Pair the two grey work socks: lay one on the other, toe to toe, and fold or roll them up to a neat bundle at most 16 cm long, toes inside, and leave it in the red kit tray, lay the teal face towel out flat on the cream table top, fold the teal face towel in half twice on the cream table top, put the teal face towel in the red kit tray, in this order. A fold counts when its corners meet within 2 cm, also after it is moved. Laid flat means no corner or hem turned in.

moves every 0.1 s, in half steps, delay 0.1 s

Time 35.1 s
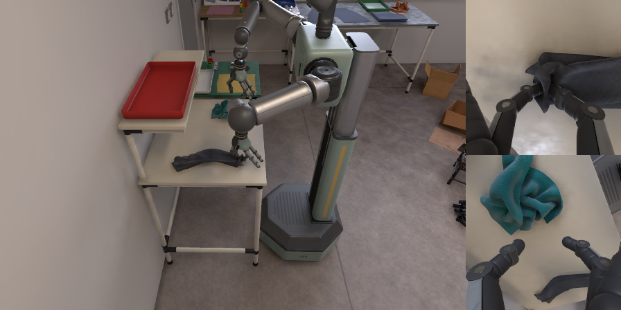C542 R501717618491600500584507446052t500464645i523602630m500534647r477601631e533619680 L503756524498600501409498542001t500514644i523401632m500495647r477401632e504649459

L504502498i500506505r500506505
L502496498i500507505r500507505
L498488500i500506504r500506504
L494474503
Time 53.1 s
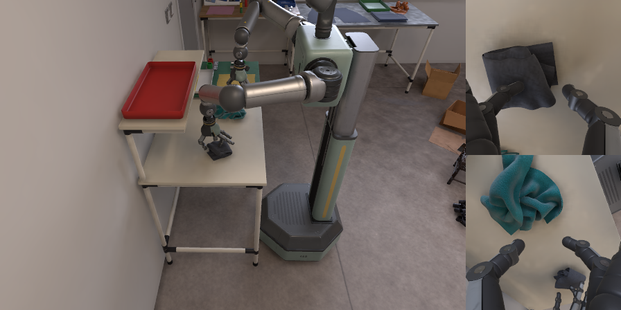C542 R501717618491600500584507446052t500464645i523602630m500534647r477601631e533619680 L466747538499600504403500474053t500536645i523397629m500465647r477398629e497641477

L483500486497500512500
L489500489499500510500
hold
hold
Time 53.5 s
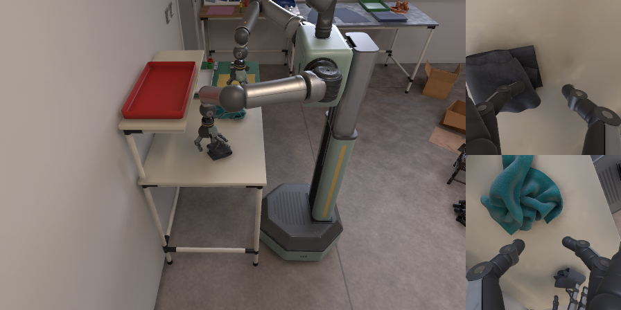C542 R501717618491600500584507446052t500464645i523602630m500534647r477601631e533619680 L461747535490600502404491474052t500536645i523397629m500466647r477397629e497640476

hold
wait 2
L502492500
L506482501498498500500
L517472507498494502500
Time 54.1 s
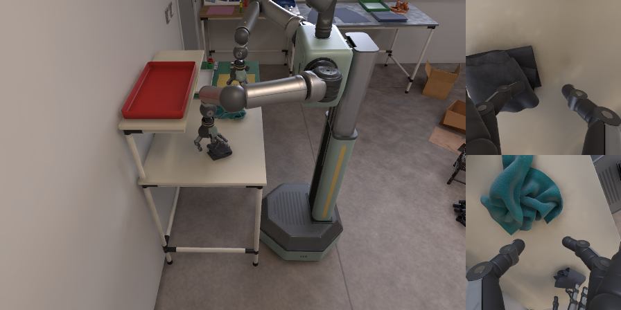C542 R501717618491600500584507446052t500464645i523602630m500534647r477601631e533619680 L462746536490600502404491473052t500536645i523397629m500466647r477397629e497639476

L527468514496488504500
L544472520494478505500
L557478527493472507500
L559490529493472507500
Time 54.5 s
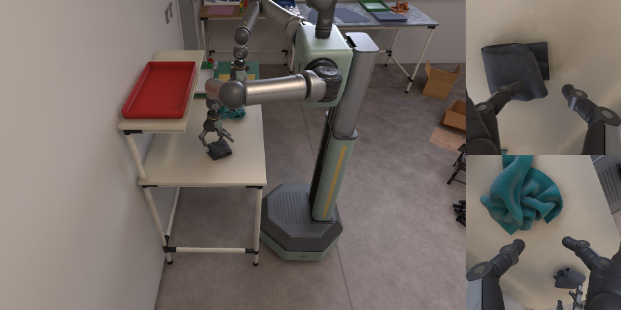C542 R501717618491600500584507446052t500464645i523602630m500534647r477601631e533619680 L470740540487599496409486460052t500536645i523397629m500466647r477397629e497637479

L553500527494476505500e492490549
L540506520496484502500e494486543
L525504512e497490530
L514502503500498500500
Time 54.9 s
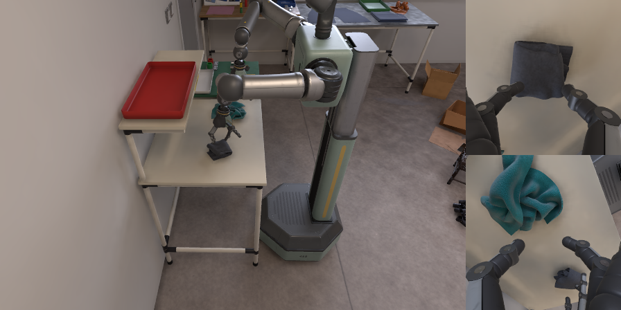C542 R501717618491600500584507446052t500464645i523602630m500534647r477601631e533619680 L479741545485598491415483450052t500536645i523397629m500466647r477397629e495635487

hold
hold
hold
hold
hold
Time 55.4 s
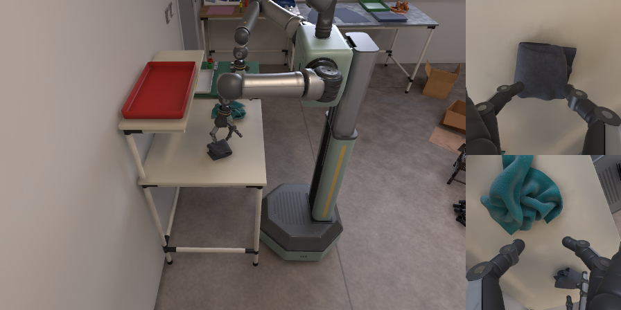C542 R501717618491600500584507446052t500464645i523602630m500534647r477601631e533619680 L479741545485599492415483450052t500536645i523397629m500466647r477397629e495635487

L512506501
L524514500
L530526499
L528538501
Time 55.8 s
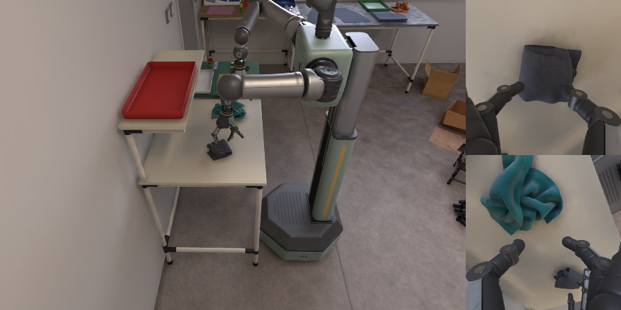C542 R501717618491600500584507446052t500464645i523602630m500534647r477601631e533619680 L483744545485599491415483450052t500536645i523397629m500466647r477397629e495637488

L518546500
L508548499
L504538498
L502524498t500498500m500502500
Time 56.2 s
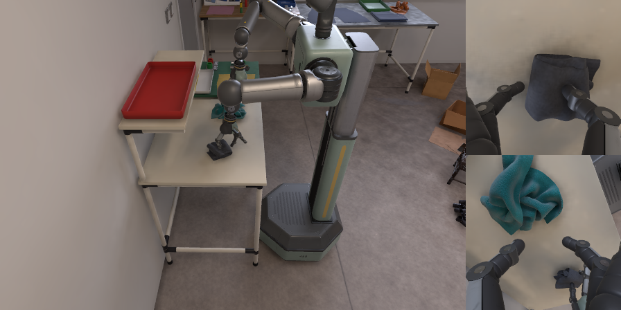C542 R501718618491600500584507446052t500464645i523602630m500534647r477601631e533619680 L485754545485598491415483450052t500536645i523397629m500466647r477397629e495644490

L500510498t500495500m500505500
L498504496502500498500
L497504494502500496500t500495500m500505500
L497504494502500496500t500495500m500505500
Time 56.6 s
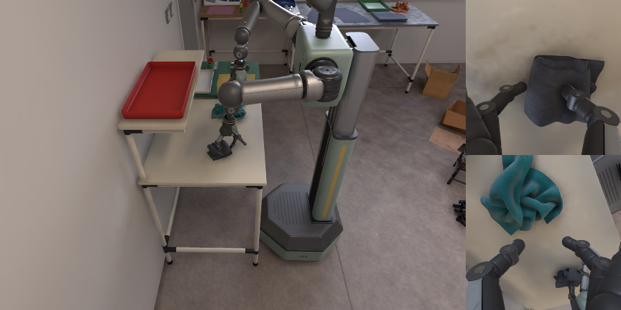C542 R501717618491600500584508446052t500464645i523602630m500534647r477601631e533619680 L484755545485599492415483450045t500533645i523397629m500470647r477397629e495645489

L497504494504500496500t500495500m500505500
L497504494503500494500m500505500
L497504494t500496500m500505500
L498504496504500496500t500496500m500505500
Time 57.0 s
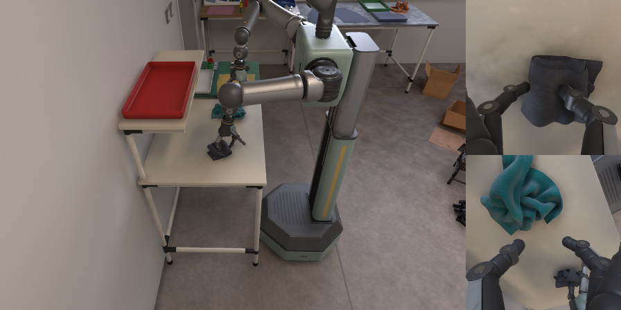C542 R501717618491600500584507446052t500464645i523602630m500534647r477601631e533619680 L483755544487599493415485450036t500529644i523397629m500475647r477397629e495644488

L500506496503500494500t500496501m500505500
L499506494m500505500
L497506494503500494500t500501501m500506500
L497506494m500506500
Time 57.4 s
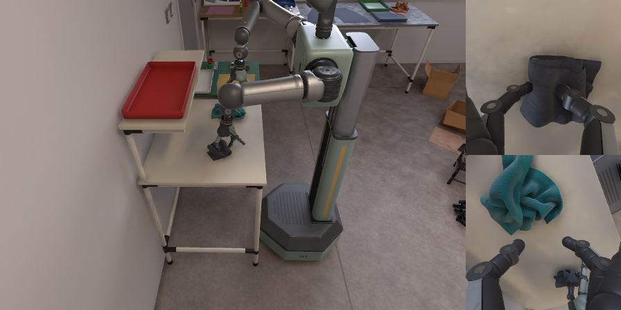C542 R501717618491600500584507446052t500464645i523602630m500534647r477601631e533619680 L482755544490599494415488449030t500527645i523397629m500479647r477397629e495644486

L497508494504498496500m500506499
L495508492503500494500m500507499
L495508492
L495508492502500496500m500506500
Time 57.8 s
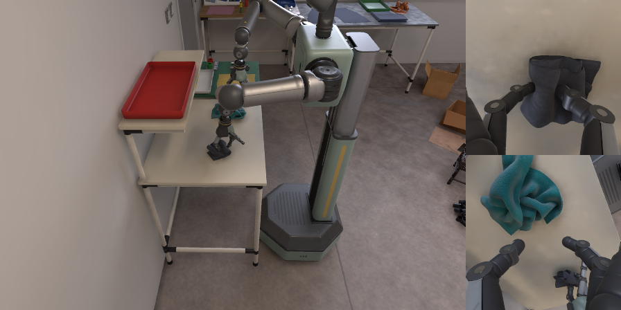C542 R501717618491600500584508446052t500464645i523602630m500534647r477601631e533619680 L482754544492600496414491449025t500526644i523397629m500484647r477397629e496644485

L497508492502500496500m500506500e500500498
L495508492503500494500t500503501m500507500
L495508492m500508499
L495508492503498494500m500509499
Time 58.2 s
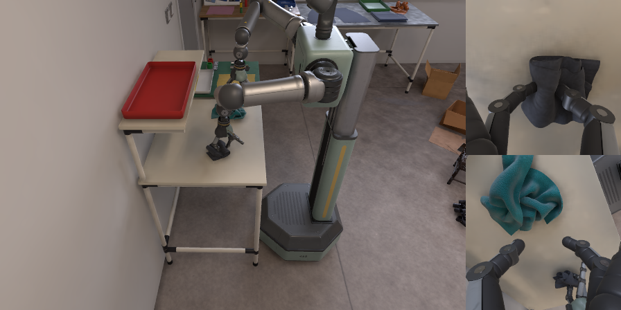C542 R501717618491600500584508446052t500464645i523602630m500534647r477601631e533619680 L481754543494600497414493449022t500526644i523397629m500487648r477397629e496644484

L497510492m500509499
L497510492502500496500t500497500i500501501m500511496r500501501
L499510492502500496500t500486497i500505504m500524487r500504504
Lt500477492i500506505m500535476r500506505
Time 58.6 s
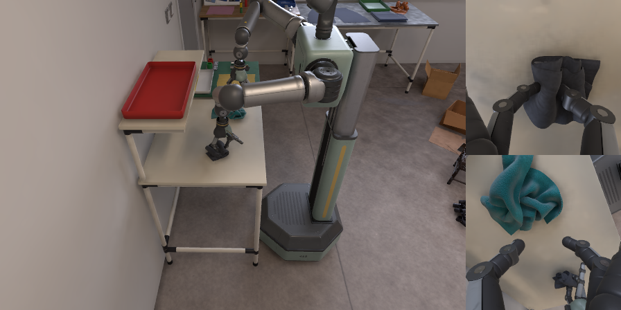C542 R501717618491600500584508446052t500464645i523602630m500534647r477601631e533619680 L480754543495600498414495449013t500524643i523399630m500493647r477398630e496644483

Lt500477491i500506505m500535476r500506505
Li500506505m500532478r500506505
Lt500479492i500506505r500506505
Li500507505r500507505
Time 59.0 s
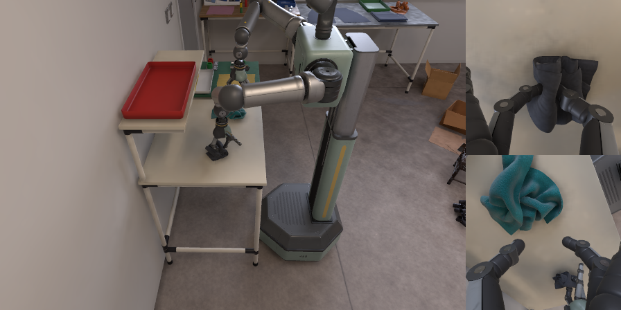C542 R501717618491600500584507446052t500464645i523602630m500534647r477601631e533619680 L479754542496600498414495449009t500521642i523406636m500495645r477405636e496644483

L504506496i500507504
L504502496i500504503
L502494496i500505503r500504503
L499480494i500505503r500505503
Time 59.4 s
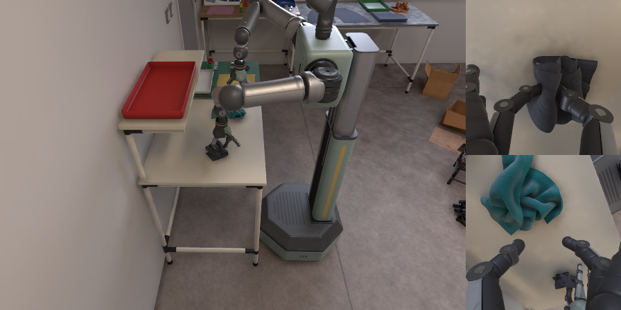C542 R501718618491600500584507446052t500464645i523602630m500534647r477601631e533619680 L479754542496600498414496449008t500521642i523412640m500495645r477411640e496643482

L497468492i500502501r500504502
L495462492i500502501r500501500
L495464494i500502501r500501501
L498472496r500503502
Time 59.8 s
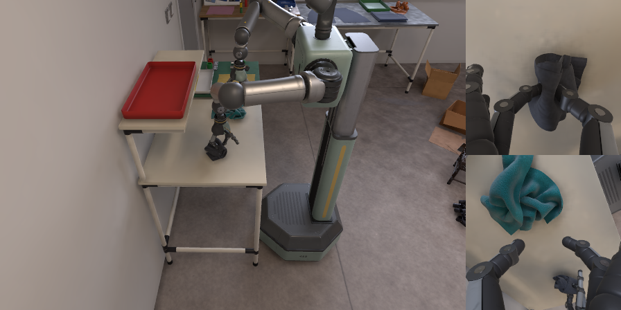C542 R501717618491600500584507446052t500464645i523602630m500534647r477601631e533619680 L478747541497600498414496449008t500521643i523416643m500495645r477414642e496639480

L498482498i500502501r500503501
L500492498r500498499
Li500502501r500499499
Lr500501500
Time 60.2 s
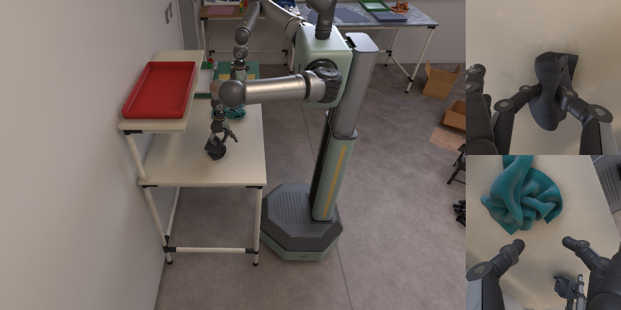C542 R501717618491600500584507446052t500464645i523602630m500534647r477601631e533619680 L477744541497600498414497449008t500521643i523419644m500495645r477417643e497638480

Lr500500499
Lr500502501
Li500501500r500504502
hold
Li500501500
Li500502501
Li500503501r500502500
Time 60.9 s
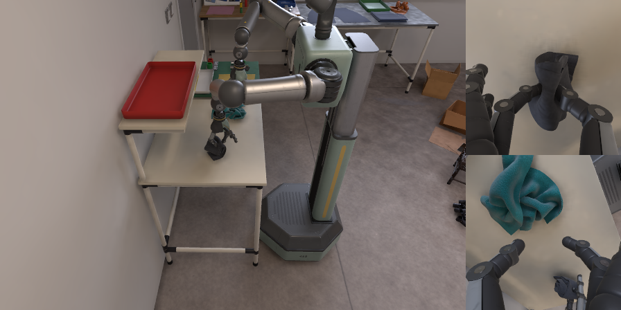C542 R501717618491600500584507446052t500464645i523602630m500534647r477601631e533619680 L477744541497600498414496449008t500521643i523422645m500495645r477422645e497638480

hold
L502496498r500501500
L503488494
L505478486
L504464476
L505450465e511466465
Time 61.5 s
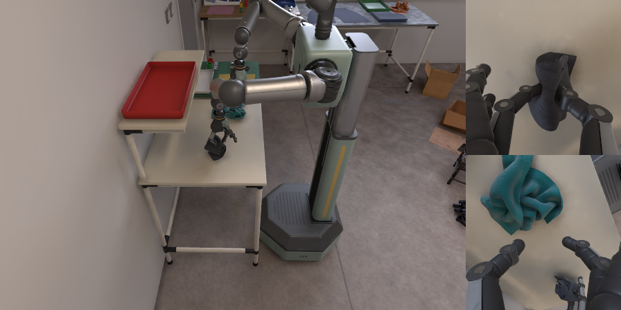C542 R501718618491600500584507446052t500464645i523602630m500534647r477601631e533619680 L478741539497600498414496449008t500521643i523423645m500495645r477422645e497635476

L506432457500498500500e516454458
L508418453500494500500e522442456
L508406451500488500500e530424455
L506394453500478500500e536416459
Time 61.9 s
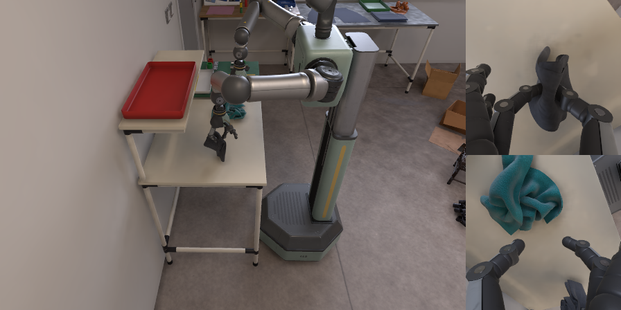C542 R501718618491600500584507446052t500464645i523602630m500534647r477601631e533619680 L479726530497600498416496446008t500521643i523423645m500495645r477422645e503621466

L506386457502468500500e545412464
L504376459502460500500e553404469
L504372459502454500500e558410475
L505364461502450500500e564410480
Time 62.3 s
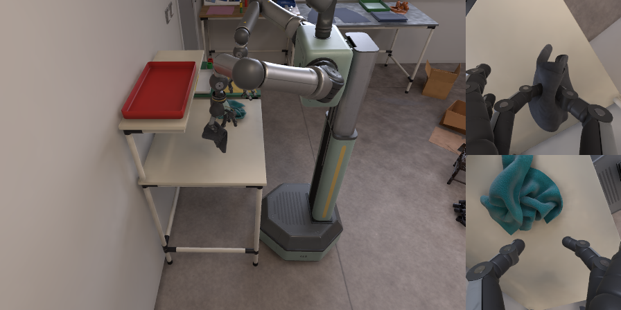C542 R501717618491600500584507446052t500464645i523602630m500534647r477601631e533619680 L479700521496600499432497427008t500521643i523423645m500495645r477422645e515601458

L505368463502450498500e569412490
L503366464502450500500e572416497
L501368464502450500500e571424504
L497374466502452502500e566430514
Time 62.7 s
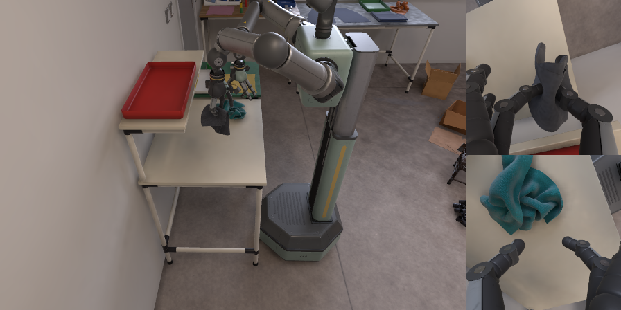C542 R501717617491600500584507446052t500464645i523602630m500534647r477601631e533619680 L480671513497600500463499407008t500521643i523423645m500495645r477422645e531584455

L481386472501458506500e551442526
L462404479501466510500e529460531
L437426490501476514500m500532478e503476538
L416446500502486518500e484488544
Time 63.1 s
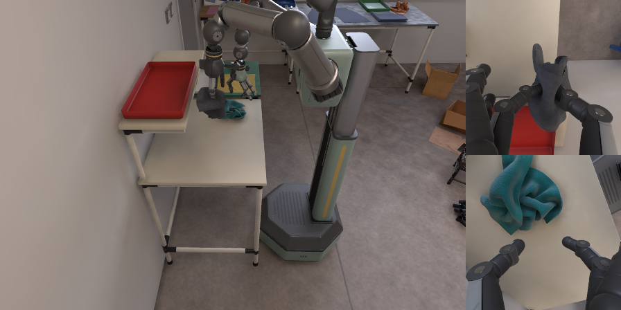C542 R501717617491600500584508446052t500464645i523602630m500534647r477601631e533619680 L474648508491600501491500400008t500521643i523423645m500495645r477422645e539574461

L396466505502494520500e470498547
L388480508500498522500e460506546
L388492508500500520500
L394504508501502516500
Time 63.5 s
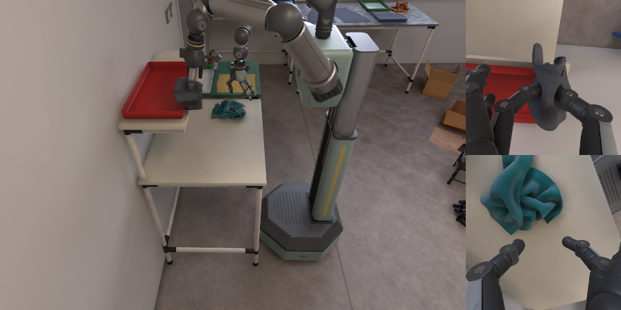C542 R501717618491600500584508446052t500464645i523602630m500534647r477601631e533619680 L451642509478597501496500400008t500521643i523423645m500495645r477422645e531575471

L398516503501500512500
L404526503501500508500
L418536503
L434544508
